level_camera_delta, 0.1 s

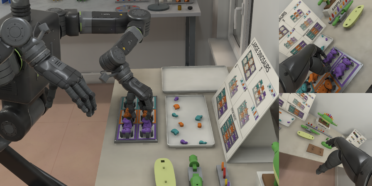R -194 514 946, 0 100 0, 97 0 -25, 96, tips 15 -12 123, 21 106 124, 4 106 125, -13 107 122, -28 104 102. L -27 764 1313, 1 100 -5, -92 3 40, 19, tips 15 -22 124, 15 -70 124, 6 -44 74, -9 -40 66, -21 -39 60. Base. Camera 827, -2 46 89, 100 4 0

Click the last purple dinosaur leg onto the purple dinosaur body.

R500500500500500500500 L497506501502501502501t500500500i500498501m500500500r500500500l500500500 B500500500
